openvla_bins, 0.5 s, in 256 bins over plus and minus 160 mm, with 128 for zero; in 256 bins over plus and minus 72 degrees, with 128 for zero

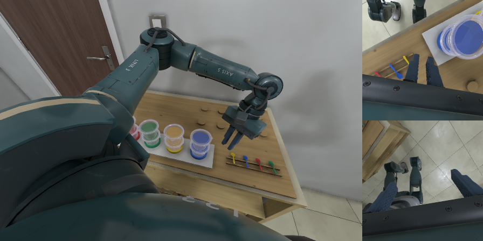R 366 158 21, 0 73 68, 71 48 -52, 110. L 161 80 441, -27 81 52, -57 -57 60, 16. Base. Head 45 43. Camera 467, 0 -73 -68

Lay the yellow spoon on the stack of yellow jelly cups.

128 128 128 128 128 128 255 154 151 139 128 88 90 37 128 128 128 128 128
